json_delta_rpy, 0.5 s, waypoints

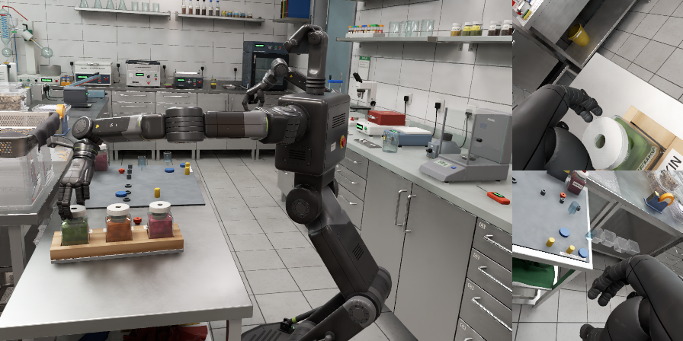R 398 -337 303, 0 0 -100, 97 25 0, 30, tips 15 25 125, 24 69 126, 6 69 125, -10 40 66, -21 39 60. L 420 660 133, -5 -1 -100, 40 -92 -1, 72, tips 15 -3 124, 24 -90 125, 6 -90 125, -10 -40 66, -21 -39 59. Base. Camera -530 1485 585, 43 -86 -26, -89 -45 5

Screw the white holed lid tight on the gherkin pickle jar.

{"right": {"position": {"x": 0.2, "y": -0.1, "z": -0.1}, "thumb": {"thumb_x": 0.2, "thumb_y": -0.3, "thumb_z": 0.5}, "index": {"index_x": 0.1, "index_y": 0.2, "index_z": 0.0}, "middle": {"middle_x": 0.0, "middle_y": 0.2, "middle_z": 0.1}, "ring": {"ring_x": -0.3, "ring_y": 0.8, "ring_z": -0.7}, "little": {"little_x": 0.3, "little_y": 0.0, "little_z": 0.0}}, "left": {"position": {"x": 0.2, "y": -0.1, "z": 0.1}, "rotation": {"roll": 0.0, "pitch": 0.1, "yaw": -0.1}, "grip": 0.41, "thumb": {"thumb_x": 0.1, "thumb_y": -12.7, "thumb_z": 0.1}, "index": {"index_x": 0.0, "index_y": 18.5, "index_z": 0.1}, "middle": {"middle_x": 0.0, "middle_y": 18.1, "middle_z": 0.1}, "ring": {"ring_x": 0.0, "ring_y": 0.0, "ring_z": 0.1}, "little": {"little_x": 0.0, "little_y": -0.1, "little_z": 0.1}}, "base": {"forward": -0.1, "left": 0.1, "turn_left": 0.0}}
